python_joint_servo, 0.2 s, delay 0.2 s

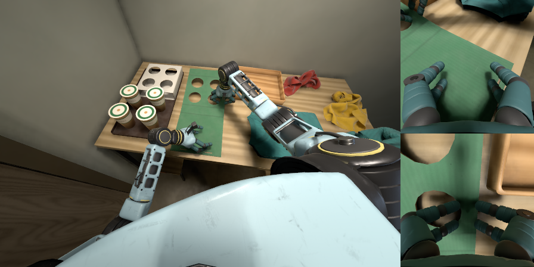R joints 38 30 -27 70 33 -89 130, 572 -341 809, 14 -9 -99, -50 -87 0, 21, tips 19 -18 109, 19 19 109, -19 19 109, -19 -22 109. L joints 7 -5 -35 96 40 -72 36, 382 -144 830, 4 -77 -64, -100 -5 0, 79, tips 19 48 131, 19 -48 131, -19 -48 131, -19 49 131. Torso joints 705. Base. Camera 112 -24 1388, 46 -18 -87, -37 -93 0
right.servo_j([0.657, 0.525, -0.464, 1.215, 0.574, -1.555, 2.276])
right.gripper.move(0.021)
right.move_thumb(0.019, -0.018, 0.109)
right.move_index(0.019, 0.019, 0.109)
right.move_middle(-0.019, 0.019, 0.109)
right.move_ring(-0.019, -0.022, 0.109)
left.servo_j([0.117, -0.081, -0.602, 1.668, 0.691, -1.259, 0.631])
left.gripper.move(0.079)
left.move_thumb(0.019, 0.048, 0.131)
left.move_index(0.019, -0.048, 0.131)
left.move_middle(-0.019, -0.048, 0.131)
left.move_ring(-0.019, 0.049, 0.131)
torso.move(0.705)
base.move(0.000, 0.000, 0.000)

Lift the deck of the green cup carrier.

right.servo_j([0.371, 0.679, -0.478, 1.755, 0.252, -1.417, 2.572])
right.gripper.move(0.006)
right.move_thumb(0.019, -0.006, 0.100)
right.move_index(0.019, 0.002, 0.097)
right.move_middle(-0.019, 0.002, 0.097)
right.move_ring(-0.019, -0.004, 0.097)
left.servo_j([0.114, -0.082, -0.604, 1.643, 0.689, -1.240, 0.616])
left.gripper.move(0.080)
left.move_index(0.019, -0.048, 0.132)
left.move_middle(-0.019, -0.050, 0.132)
left.move_ring(-0.019, 0.045, 0.132)
torso.move(0.704)
